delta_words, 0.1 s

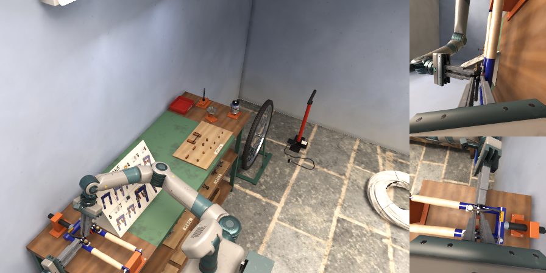R -464 1442 940, -15 94 -30, -89 0 46, 11. L -488 1461 894, 46 0 89, 21 97 -10, 18. Base. Camera 1568, 4 66 75, 100 -6 0

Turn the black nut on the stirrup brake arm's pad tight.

R right 0 tipaway 0 close 10 L right 2 down 1 tipnear 16 cw 1 tipright 32 open 1 B500500500
